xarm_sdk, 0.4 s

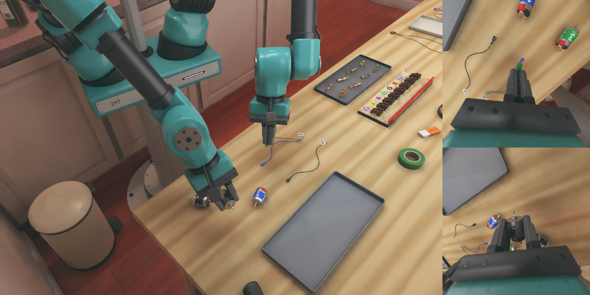R 706 -51 840, 36 22 -91, 1 -97 -23, 27. L 595 140 834, 29 -18 -94, -70 -71 -8, 3. Camera 1091 -230 1445, -63 29 -72, 48 88 -6
right.set_servo_cartesian([706.4, -51.4, 840.4, -165.6, -20.4, -4.3])
right.set_gripper_position(241)
left.set_servo_cartesian([595.2, 140.5, 834.2, -175.3, -19.5, -46.3])
left.set_gripper_position(27)

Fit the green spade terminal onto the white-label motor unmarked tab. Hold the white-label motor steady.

right.set_servo_cartesian([697.7, -29.4, 853.0, -153.0, -21.0, -3.3])
right.set_gripper_position(5)
left.set_servo_cartesian([583.8, 113.8, 844.4, -182.4, -31.1, -32.2])
left.set_gripper_position(4)
